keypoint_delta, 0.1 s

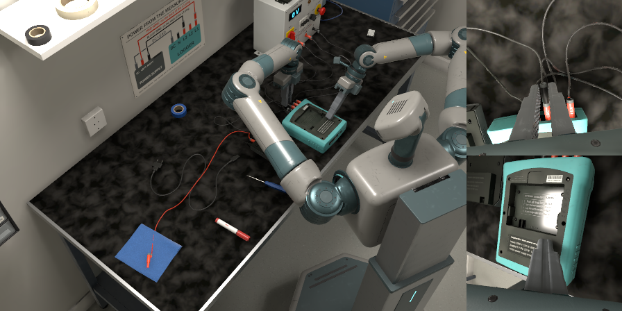R 330 1430 1364, -43 85 -30, 55 51 66, 0. L 171 1450 1465, 0 100 0, 64 0 77, 14. Base. Camera 1501, -2 77 63, 100 3 0

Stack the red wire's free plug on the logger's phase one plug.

R500509500501502501501501501 L496480504507499507493499491 B500500500
